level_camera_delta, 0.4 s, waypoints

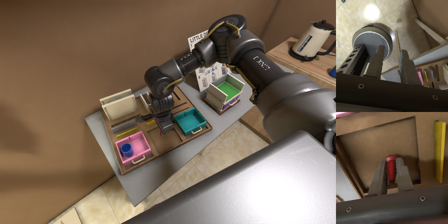R -24 602 349, 0 100 0, -48 0 88, 16. L -496 294 80, 0 100 0, 9 0 100, 26. Base. Camera 642, 0 79 61, 100 0 0

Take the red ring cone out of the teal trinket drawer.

R501509500499499500493 L500500500499501500500 B500500501
